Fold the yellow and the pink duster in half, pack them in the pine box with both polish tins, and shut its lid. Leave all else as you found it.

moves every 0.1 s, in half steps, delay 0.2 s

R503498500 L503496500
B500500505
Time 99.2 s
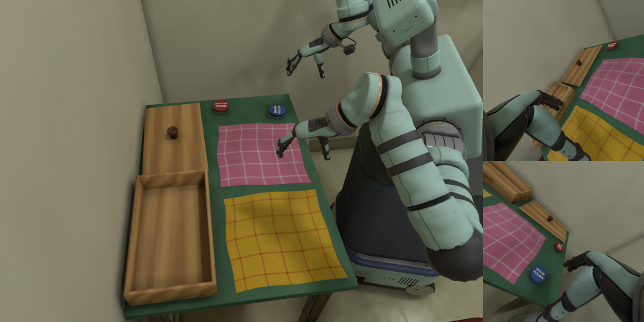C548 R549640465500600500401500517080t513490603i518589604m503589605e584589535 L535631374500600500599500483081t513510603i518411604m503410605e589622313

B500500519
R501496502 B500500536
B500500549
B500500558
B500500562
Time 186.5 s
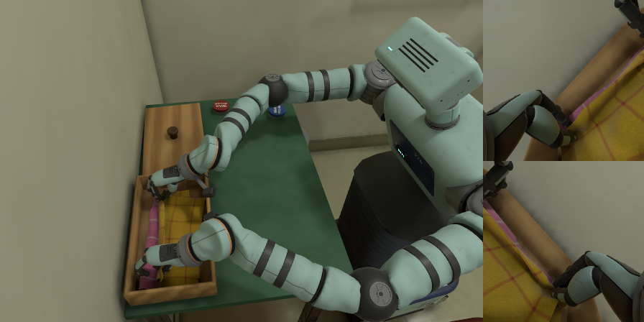C548 R447672374466594496407466488000t511525605i517536603m504540605e524639443 L453672326466594496593534512010t510479605i517468601m504445604e559647305

Rt500503499m500505500 Lm500493500
Lm500493500
Rm500505500 Lm500493500
Rm500505500
hold
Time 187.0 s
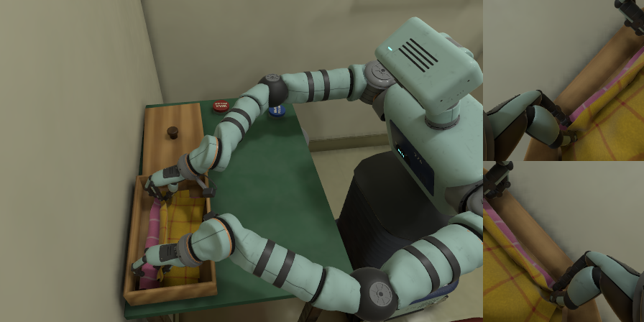C548 R447672374466594496407466488006t511521605i517531601m504547605e524639443 L453672326466594496593534512016t510479605i517469601m503433605e559647305

Rm500505499
Rm500504499
Rm500505500
Rm500506501
Rm500506501
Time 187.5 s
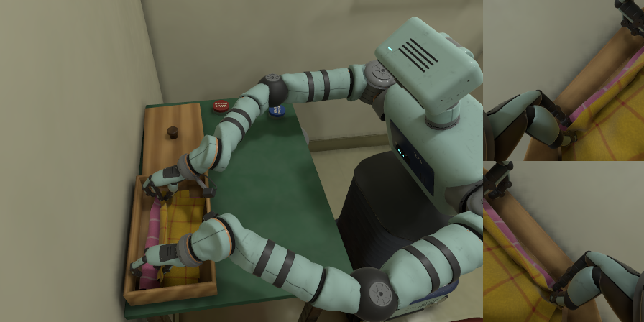C548 R447672374466594496407466488009t511521605i517531601m504553604e524639443 L453672326466594496593534512017t510480605i517469601m503431605e559647305

Rm500506500
Rm500506500
R503496500m500506500
Rm500507500
Rm500507500
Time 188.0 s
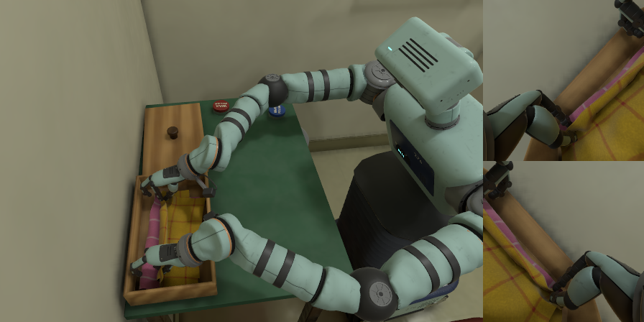C548 R447672374466594496407466488014t511521605i517531601m504562605e524639443 L453672326466594496593534512017t510480605i517469601m503431605e559647305

hold
Rm500502500
R504492502t502499500i502520504m500490500 L506492501t503502500i501480504m500509500
R507484503t503494500i501542501m500494500 L507484500t503506500i499458501m500506500
R511472502500500497500i500542500 L511472502500500497500t503507500i499457499
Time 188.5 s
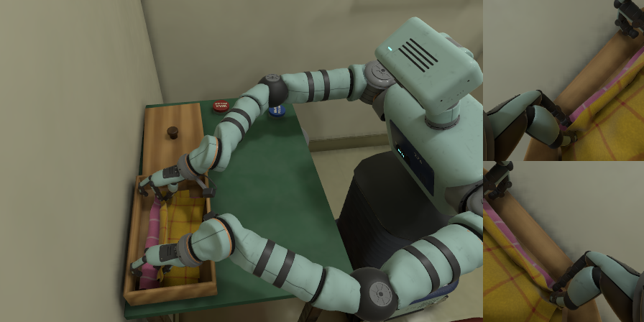C548 R447671374466594496407466488017t511521605i517533602m504568605e523638443 L453672326466594496593534512018t511480605i517467602m503432605e559647305

R516458501t501495500i500520500 L517458503t501504500i499480500
R525446504501500494500t500499500i500501501e501472502 L525446504501500494500i500500501
R535438507501500492500i500493502e500464507 L535436505501500492500i501507503
R536442506500500493500i500495501 L536442506i501505501
R530456504501500494500 L530456504501500494500e503476493
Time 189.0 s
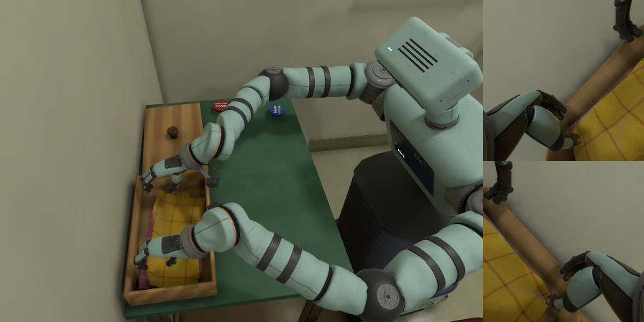C548 R451662374469595496406469488037t513515605i518567604m504564605e523634445 L457662327469595496594531512038t513485605i517433604m503437605e560644303

R518472502 L520472503
R508488501500500497500 Li500501500
L503496500
hold
hold
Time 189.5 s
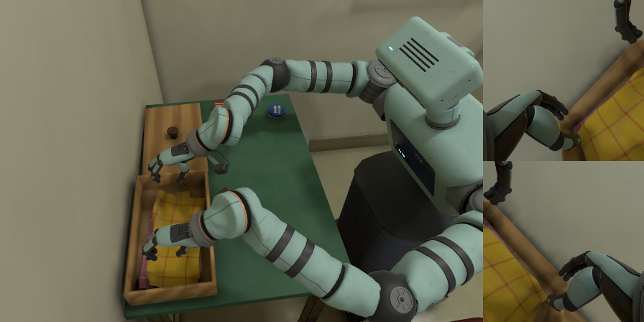C548 R456654375473596497405473488035t513516605i518563605m504564605e524628446 L462654327472596497595528512036t513485605i518437605m503437605e561639300

R504500499t499506500i500495500m500495500 L514488500499500498500t499505500i500494500m500494500
R502506496500500497500t499511500i500489500m500489500 L528480495500500497500t499511500i500488500m500489500
R500514493501500494500t500512500i500489500m500488500 L546472489501500494500t500516500i500484500m500484500
R499522488501500492500t500502500i500499500m500499500 L562464483501502492500t500517500i500485501m500483500
R501526487500500490500t501508498i500496499m500498499 L571460482501500492500i500489500
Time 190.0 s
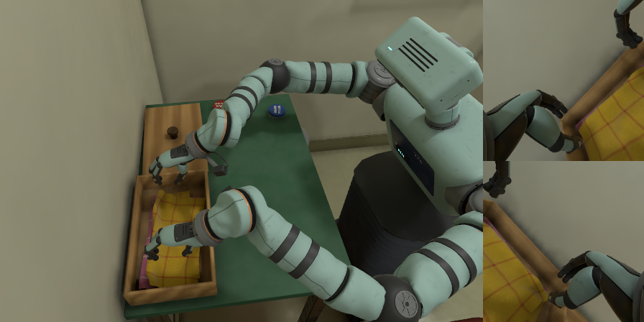C548 R456656374475597497404475488018t512524605i518555605m504555605e524629445 L468651326474597497596526512055t512494605i518426605m503427606e564637296

R501526487500500490500t500503500i500496500m500497500 L572458481501500492500
R499524488501500492500t501506498i500495499m500496499 L572460481500500490500
R499524488501500494500t501510497i500493498m500496499 L575464481502500489500t500501500
R501522492500500497500t500499500i500501500m500501500 L578470482502500489500
R502518496t500502500i500498500m500499500 L579478481502500489500
